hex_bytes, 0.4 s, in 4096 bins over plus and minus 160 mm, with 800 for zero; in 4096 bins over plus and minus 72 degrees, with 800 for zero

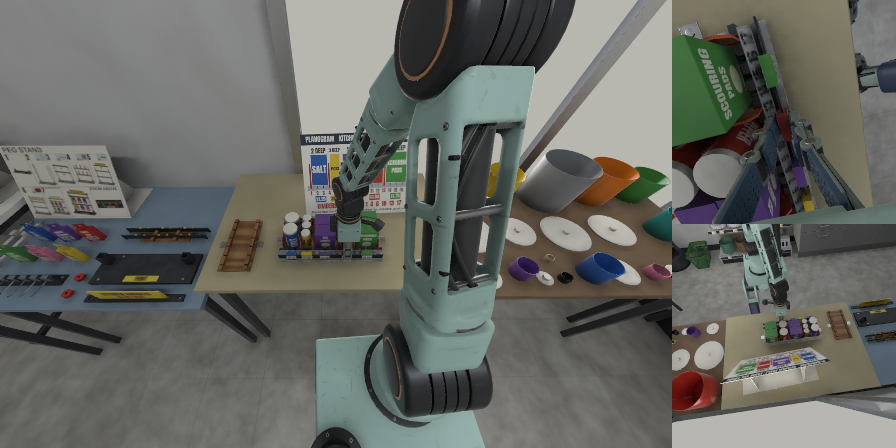R 37 629 386, 1 100 0, 0 0 -100, 17. Base. Camera 1477, 0 78 62, 100 0 0

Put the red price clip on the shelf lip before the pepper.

8018007C9800800800DFA800800800
